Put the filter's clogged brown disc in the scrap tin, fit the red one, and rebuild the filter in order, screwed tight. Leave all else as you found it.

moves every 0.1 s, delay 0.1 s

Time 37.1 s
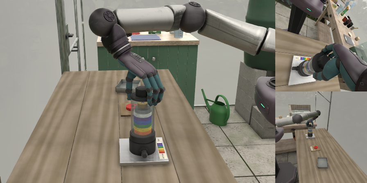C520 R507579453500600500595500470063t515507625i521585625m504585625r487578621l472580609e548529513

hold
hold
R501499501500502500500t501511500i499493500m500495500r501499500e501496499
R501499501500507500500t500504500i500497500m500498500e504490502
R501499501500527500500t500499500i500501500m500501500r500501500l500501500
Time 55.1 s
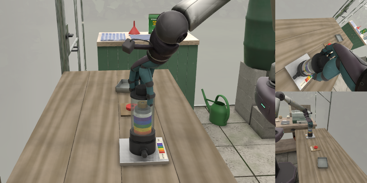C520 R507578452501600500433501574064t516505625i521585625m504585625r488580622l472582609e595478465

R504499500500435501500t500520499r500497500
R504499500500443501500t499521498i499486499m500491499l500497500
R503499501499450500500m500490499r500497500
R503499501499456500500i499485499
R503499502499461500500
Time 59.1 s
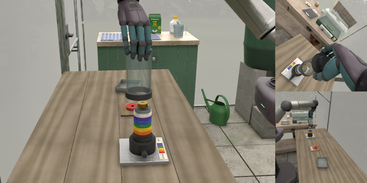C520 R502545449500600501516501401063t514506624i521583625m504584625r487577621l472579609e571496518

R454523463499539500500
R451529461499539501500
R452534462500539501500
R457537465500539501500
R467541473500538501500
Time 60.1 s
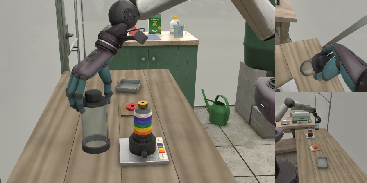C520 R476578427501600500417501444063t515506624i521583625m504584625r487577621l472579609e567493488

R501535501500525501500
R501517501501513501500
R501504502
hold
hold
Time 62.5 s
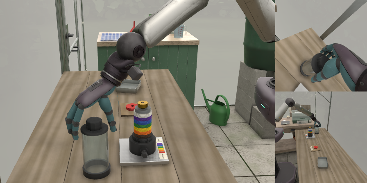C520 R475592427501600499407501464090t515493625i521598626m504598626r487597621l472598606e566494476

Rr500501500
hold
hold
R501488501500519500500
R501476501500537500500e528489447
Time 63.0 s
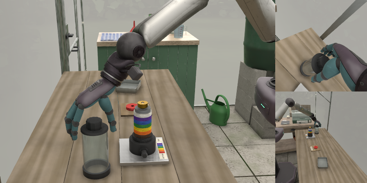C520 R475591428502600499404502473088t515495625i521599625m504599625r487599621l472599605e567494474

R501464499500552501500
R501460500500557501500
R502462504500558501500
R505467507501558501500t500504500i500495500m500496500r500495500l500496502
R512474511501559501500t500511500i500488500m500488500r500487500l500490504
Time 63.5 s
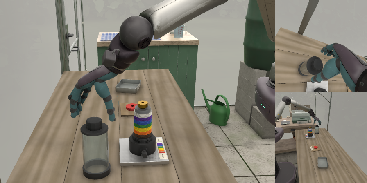C520 R475578428501600498411502545086t515496625i521597626m504598625r487598621l472598606e579494450

R519480515501560501500t500511500i500489500r500487500l500490503
R527488521501560500500t500510500i500489500m500488500r500488500l501489502
R533495526501560500500t500510500i500489500m500489500r500495500l500494500
R537500529501559499500t500509500i500496500m500495500r500495500l500495500
R540503531501559499500t500502500i500495500m500495500r500495500l500496500
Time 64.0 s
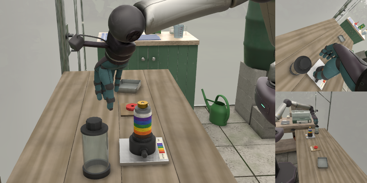C520 R486573436498600499477501597051t515513625i521580626m504580626r487582621l472583609e577502441

R541505532501559498500t500502500
R542506533500559498500i500498500m500499500
R542506533500559499500t500509498i500496499m500498499
R541505532500557499500t500502500i500499500m500499500
R531503524500542499500i500501500
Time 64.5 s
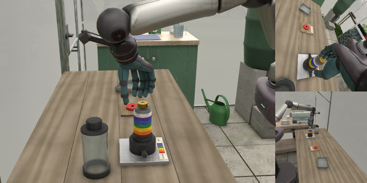C520 R503576449499600500559501581042t515519624i521576625m504577625r488578621l473580609e573503443

R518501514500524498500i500502500
Rt500499500
hold
R501499501500500500500
R501500501
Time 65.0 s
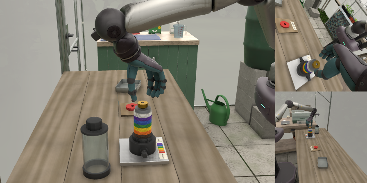C520 R507576453500600500574500567046t515516625i521577625m504577626r488578621l473580609e572503445

R502505501
R502512501
R502517501
R501517500
R501511500
R502505501
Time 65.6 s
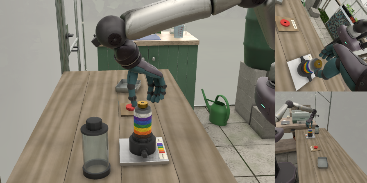C520 R507582452500600500574500567046t515516625i521577625m504577626r488578621l473580609e571504444

hold
Rt500505500i500496500m500495500r500495500l500496500
R501499501
Rt500505500i500496500m500494500r500495500l500496500
Rt500505500i500496500m500494500r500495500l500495500
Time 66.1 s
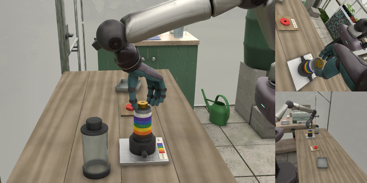C520 R507583453500600500574500567038t515520625i521574625m504573626r488574621l473577609e572504444

Rt500504500i500496500m500494500r500495500l500495500
Rt500505500i500496500m500494500r500495500l500495500
Rt500505500i500496500m500494500r500495500l500495500
Rt500505500i500496501m500494500r500495500l500495500
Rt500500499i500496500m500499499r500495500l500495500
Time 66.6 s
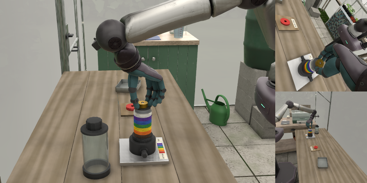C520 R507583453500600500574500567025t515526625i521568625m504564626r488566621l472569609e572504444

Ri500495500r500495500l500495500
Ri500494499m500500499r500495500l500495500
Rt500504500i500499500m500498500l500496500
Rt501512498i500496499m500496499
Rt501519495i500492497m500495498
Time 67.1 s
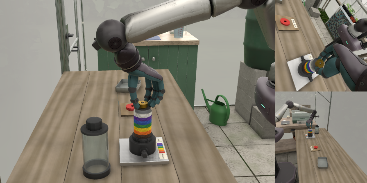C520 R507583452500600500574500567021t516527624i521564626m504564625r488559621l472561609e572504444

Rt501521494i499490497m501494498
Ri499489496m501493497r500499500l500499500
Rm501492497
hold
Rt501520494
hold
R502499501500499500500
R502499501500492500500
R501499501500484500500
R501499501500477500500
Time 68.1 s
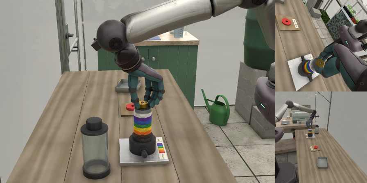C520 R507583453500600500569500572021t516527624i521564625m504563625r488558621l472560609e573503444

R501499501500475500500
R502499501500474501500
R502499501500474501500
R502499501500474500500
R501499501501474500500
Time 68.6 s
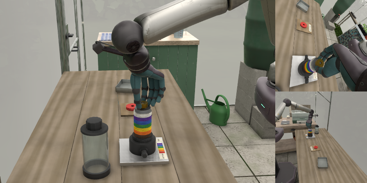C520 R507583452500600500537500593021t517527624i521564625m504563625r488558621l472560609e580498442

R501499501500474500500
R502499501500475500500
R502499501500482500500t498520494
hold
hold
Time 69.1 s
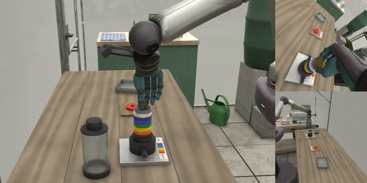C520 R507583452500600500507500600021t517527624i521564625m504563625r488558621l472560609e586493443

hold
R502499501500477500500
R502499502500454500500t498518495i500491498m500494498e526472519
R502498502500436500500t498516495i500492498
R502499502500430501500t498512497i500494499m500495499
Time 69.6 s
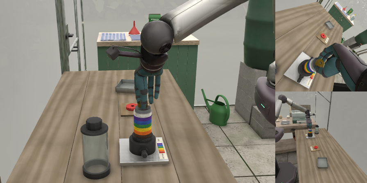C520 R507583452500600500466500594021t516527624i522564625m504563625r488558621l472560609e593485448

R502499502500429501500m500495498
R502499501500431500500
R502499502500439500500
R502500502500448500500
R502500502499455500500
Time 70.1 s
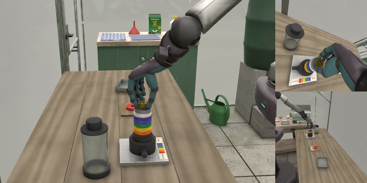C520 R507583452501600500403501526021t516527624i522564626m504563625r488558621l472560609e601475466

R502500502499460500500
R502500503499464501500e490498545
R502500503500468501500
R501500503500469500500e486504548
R501500503500469499500
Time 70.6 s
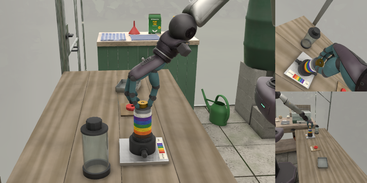C520 R507583452500600501404500473021t516528624i522565626m504564626r488558621l472560609e597474485

R501500503499466499500e479512559
R501500503499462499500
R501500502499458499500t497511497i499492498m501493498e474525564
R501500502498451499500
R501499502498442499500
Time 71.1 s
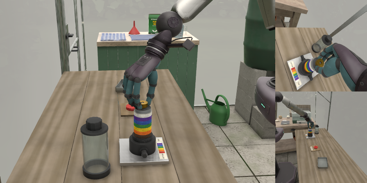C520 R507583452500600502434501425021t516528624i521564626m504564626r488558621l472560609e587482510

R501499503498434499500
R500499503499430500500
R500499503499429500500
R500499503499429499500
R500499502500430499500
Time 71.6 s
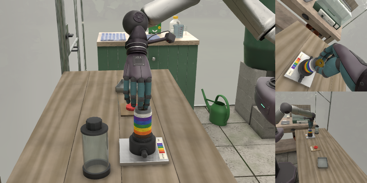C520 R507582452499600500529501404021t515527624i521564626m504564626r488558621l472560609e567505524

R500499502500430499500
R500499502500430499500
R500499502501430499500
R500499501501446499500
R500499501501468499500
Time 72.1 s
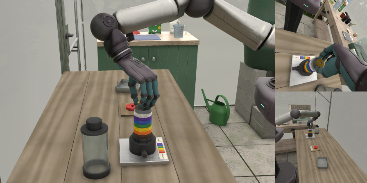C520 R507582452499600500596501473021t515527624i521564626m504564626r488558621l472560609e551519507

hold
hold
hold
R501499501500503500500t499510497i500493498m500494497
R501499501500508500500t500505499i500497499m500497499
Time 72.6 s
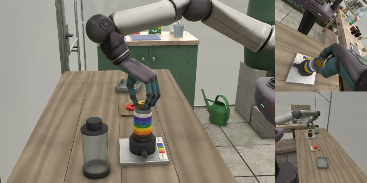C520 R507582452500600500599500483021t515527624i521564626m504564626r488558621l472560609e550520504

R501499501500529500500t500499500i500501500m500501500
R501499501500551500500t500498500i500503500m500503500r500503500l500503500
R502499501500567500500t500496500i500505500m500505500r500505500l500505500
R502499501499573500500t500492500i499509500m500510500r500511500l499514500
R503498500499575499500t500495500i499507500m500507500r500511500l499513500
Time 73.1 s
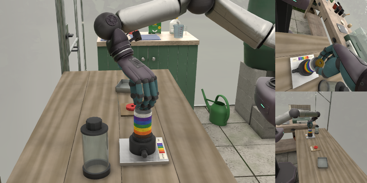C520 R507583452499600501566501425032t515522624i521570626m504570626r488563621l472567609e558512518

R502499500499576500500i500503500r500510500l501509500
R502499500499575500500r500506500
R501499500499575500500
R501500500499575500500t500501500
R501500501499573501500
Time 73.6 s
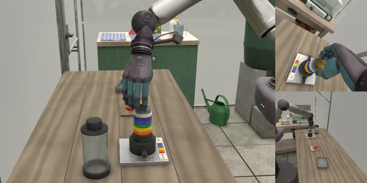C520 R508583452501600501462501407039t515520624i521574626m504574626r488574621l473576609e581489519

R500499501499561501500
R500497501499548502500
R499497501500538501500e523479444
R500498501500533501500
R500498501500532501500e517490448
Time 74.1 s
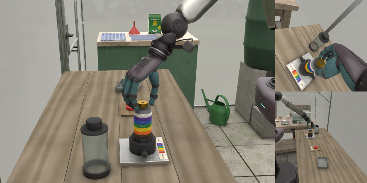C520 R507583452501600500410501456038t515520624i521574626m504574626r488574621l473576609e594475494

R501498500500531501500
R500497500500531500500e515497451
R500498501500531500500e512500457
R500498502500531500500
R500499502501538501500
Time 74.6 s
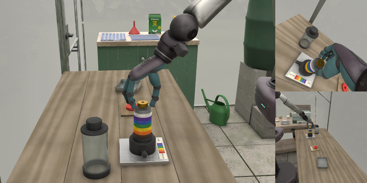C520 R507583452501600499400501500038t515520624i521574626m504574626r488574621l473576609e600474474

R500499501501548501500e504510453
R499498500501559501500
R499498502500567501500
R500499502500572501500
R501500502500574500500
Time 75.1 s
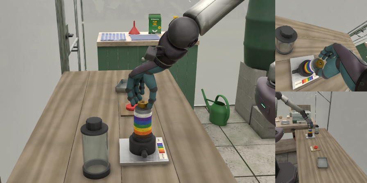C520 R506582452499600499443500582038t515520624i521574626m504574626r488574621l473576609e598480454

R502500502500575499500
R502501502500575499500
R502501502499575499500t500505500i500493499m500494499r500495500l500496500
R503502501499574499500
R503501501499568499500t500505500i500494500m500494500r500495500l500496500
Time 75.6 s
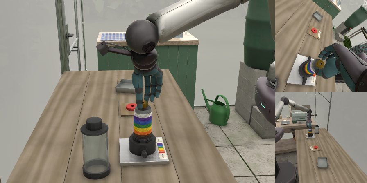C520 R506582453498600501538500593030t515524624i521568625m504569625r488570621l473573609e580498442

R503501501499548498500t500504500i500496500m500495500r500495500l500496500
R502500501498528498500t500499500i500496500m500495500r500495500l500495500
Ri500495500m500498500r500495500l500495500
Ri500495500m500501500r500495500l500495500
R501500500499500500500t500504499i499499499m500499499r500495500l500494500
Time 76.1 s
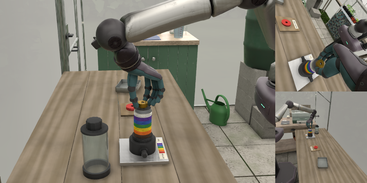C520 R507582453500600500574500567025t515524624i522563626m504566626r488563622l472566610e572504444

R501500500500491500500t501509498i499498498m500497499
R501500500500469500500t501512498i499496498
R501500500500446500500t500509498
R501499499500431500500t500507499
R502499499500425500500t499508498i500494499m500497499
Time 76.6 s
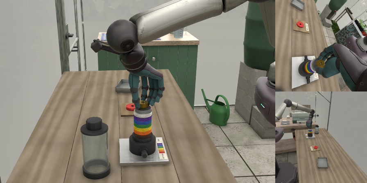C520 R506582453500600500533500594023t516526624i521564625m504565625r488559621l472561609e581497442

R502499500500424500500t499510498
R502499500500424500500t499511497m500497499
R503500500501424500500
R503500500501425500500
R504500500500428500500
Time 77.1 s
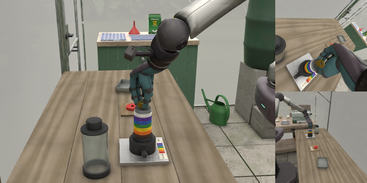C520 R506582452501600500429500571022t516527624i521563625m504564625r488559621l472561609e598480454

R504500501500432500500
R504500502499443501500
R504500502499455501500
R503500503499464501500t497510498i500493498m500496499
R502500503500468500500e489498542
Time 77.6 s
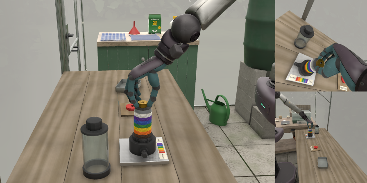C520 R507582451500600500400500493022t515527624i521564625m504565625r488559621l472561609e600474475

R502500503500469500500
R502500503500469500500e485504548
R502500504499469500500
R502500504499468500500e482510552
R501500503499468500500e481514552
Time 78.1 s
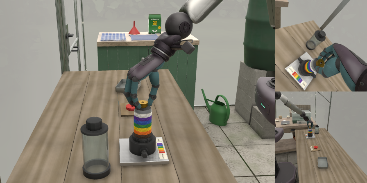C520 R508582451500600501412501453022t515528624i522564625m503565625r488559621l472561609e594475495

R501500503499461499500
R501500503499448499500
R501499504499435499500
R501499504498428500500
R500499504498425500500
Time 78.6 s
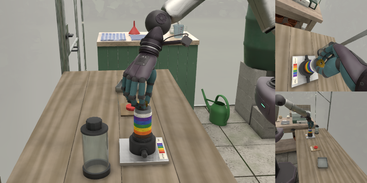C520 R508582452500600502470502404021t514527624i522563625m503565625r488559621l472561609e580491521

R500499504498425500500
R499499504499424499500
R499499503500424499500
R499500503500424499500t500510497i499494498m501495498
R499500502500425499500
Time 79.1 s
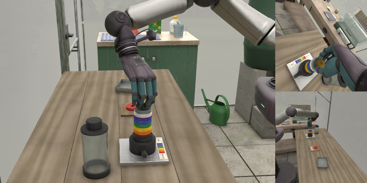C520 R508582453499600500573501432021t514527624i522563625m504565625r488559621l472561609e557513517

R499499501500436499500
R500499501501459499500
hold
R501499501
hold
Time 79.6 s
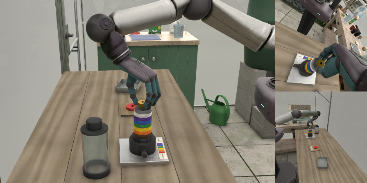C520 R507582453500600500598500483022t515527624i521563625m504565625r488559621l472561609e550519505

hold
R501499501500502500500t500505499i500497499m500497499
R501499501500507500500t500501500i500499500m500499500
R501499501500528500500t500498500i500502500m500502500r500502500l500502500
R502500500500550500500t500496500i500504500m500504500r500505500l500505500
R502499500499567500500t500493500i500508500m500508500r500511500l500512500
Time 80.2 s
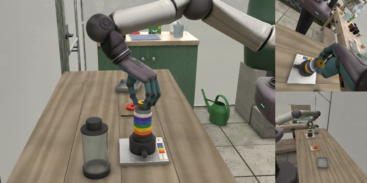C520 R507582453500600501594500466025t515526624i522565625m504566625r488560621l472562610e553517510

R503499500499573500500t500495500i499508500r500512500l500513500
R503498500499574500500m500504500r500509500
R503499500499575500500i500502500
R502499500499575501500
R501499500500575501500
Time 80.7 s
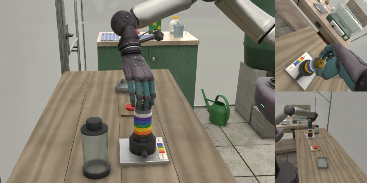C520 R508582452501600501516501401038t515520624i521574625m504574625r487573622l472576610e572499524

R501500500500575500500
R501501500500573500500
R501500500499561501500
R500498500500547502500
R500497501500537502500e524480445
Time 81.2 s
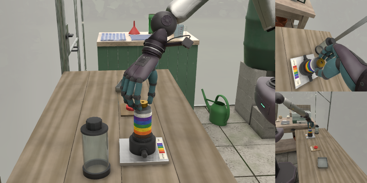C520 R508583452502600500424501435038t515520624i521574625m504574625r487574622l472576610e591478502

R500498501500533501500
R500498501500532501500e518490449
R501498500500531501500
R501497500501531501500e515497452
R501498500500531501500
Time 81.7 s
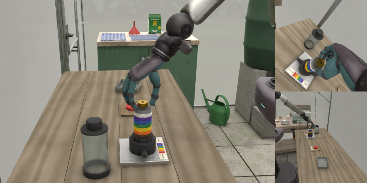C520 R507583452501600499402501478038t515520624i521574625m504574625r487574622l472576610e598474480

R500498501500531501500e509502462
R500499502500537500500
R499499502501548500500
R499499501501559500500
R499498501501567501500
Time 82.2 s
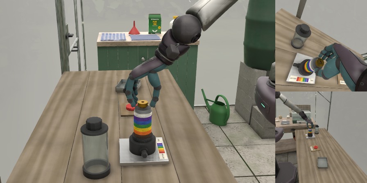C520 R507582452501600499406501534038t515520624i521574625m504574625r487574622l472576610e601476462

R500498501500572501500
R501499502500574500500
R502501501500574500500
R502501501500574499500
R503501501500575499500t500505500i500496500m500495500r500495500l500496500
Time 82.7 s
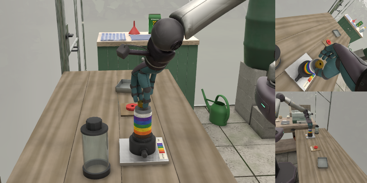C520 R506582453498600500483500599038t515520624i521574625m504574625r487574622l472576610e589490444

R503501501499575499500
R503502502499568499500i500496500m500495500r500495500l500496500
R502501501498549499500t500503500i500496500m500495500r500495500l500495500
R502501501498528498500t500503500i500496500m500495500r500495500l500495500
Rt500498500i500496500m500495500r500495500l500495500
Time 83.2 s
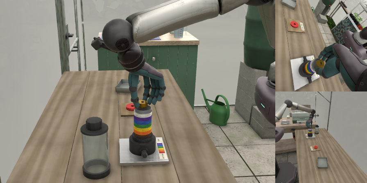C520 R506582453499600501570500571027t515525624i521568625m504567626r487566622l472570610e573504443

Ri500496500m500500499r500495500l500494500
R501500501499499500500i500496500r500495500l500494500
R501500501499491500500i500495500r500495500l500494500
R501500500500469500500t501504500i500499500m500498500r500499500l501498500
R501499499500447500500t501509499i499497499m500496500
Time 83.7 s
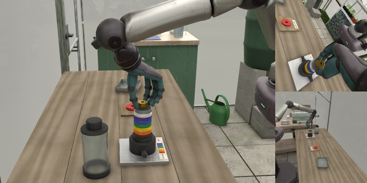C520 R507582453500600500570500571026t515523624i521564626m504566625r487559622l472561610e574503443

R501499498500431500500t501513498i499495498m500495499e545462501
R501498499500425500500t500510498
R501498500500424500500t499511498i500493498m500494499r500498500l500498500
R502498500500424500500i500493498
R503499499500424500500t498511497r500498500
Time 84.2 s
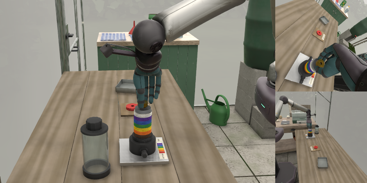C520 R506582452500600499478501598021t517527624i521562625m503563625r487559622l473560610e592486447

R504499499500424501500
R504499500500427501500
R505499500500432501500
R504499501500443501500t496510497m501495498
R504499502500455501500
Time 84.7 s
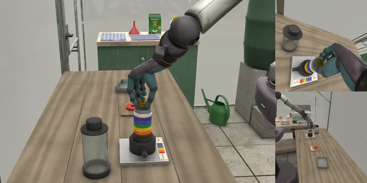C520 R507582452501600500404501529020t517528624i521563625m503564626r487557622l473559610e601475467

R503499502500463500500
R503499502500467500500e490498542
R503499503500468500500
R503499503499469500500e486503547
R503499503499468500500
